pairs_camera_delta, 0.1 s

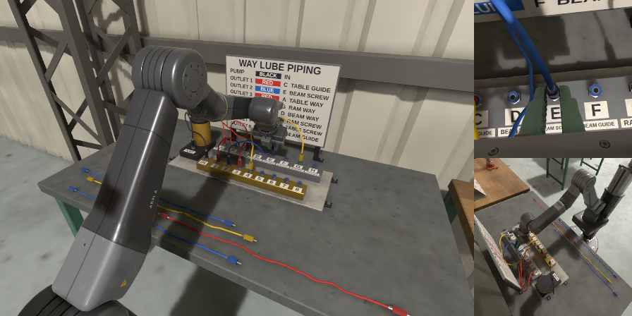R 137 -44 948, 24 44 86, 90 25 -37, 13. Base. Camera 1356, 0 -85 -53

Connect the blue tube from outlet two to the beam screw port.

position x=+0 y=+4 z=+3 grip=-13 | base forward=+0 left=+0 turn_left=+0.0
